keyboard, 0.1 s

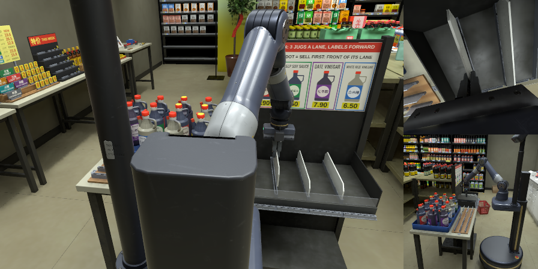R 280 531 909, 0 100 0, 99 0 -17, 3. Base. Camera 642, -1 44 90, 100 2 0

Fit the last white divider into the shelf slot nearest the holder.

> d1 f3 w2 x3
